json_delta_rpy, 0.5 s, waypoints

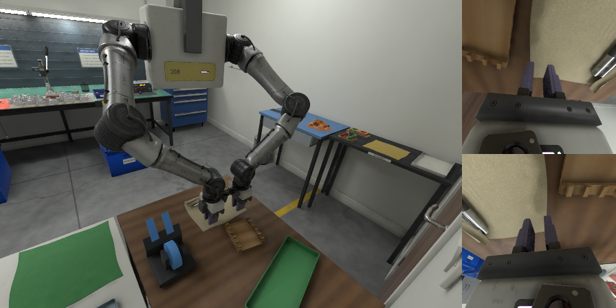R 415 -37 38, 0 0 -100, 99 14 0, 20. L 395 96 38, 0 0 -100, -99 -14 0, 20. Base. Camera 938 -286 644, -75 45 -48, 47 88 8

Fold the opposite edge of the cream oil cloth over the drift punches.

{"right": {"position": {"x": 0.6, "y": 1.6, "z": -26.6}, "rotation": {"roll": 0.0, "pitch": 0.1, "yaw": 0.0}, "grip": 0.25}, "left": {"position": {"x": 0.1, "y": 1.4, "z": -27.0}, "grip": 0.24}, "base": {"forward": -0.1, "left": 0.0, "turn_left": 0.0}}
